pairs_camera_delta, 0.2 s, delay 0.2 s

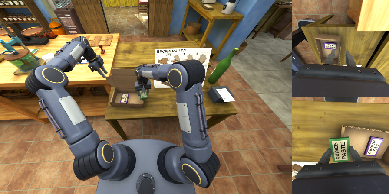R -20 -26 761, 1 58 81, -99 14 -9, 59. L -304 -170 719, 27 57 77, 4 -81 58, 34. Base. Head 2 54. Camera 704, 0 -58 -82

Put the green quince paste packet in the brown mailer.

R: position x=-79 y=-1 z=+13 rotation rx=+0.3 ry=+6.9 rz=+10.1 grip=-2 | L: position x=+0 y=+0 z=+0 | base forward=+0 left=+0 turn_left=+0.0 | head pan=+0.1 tilt=+0.0
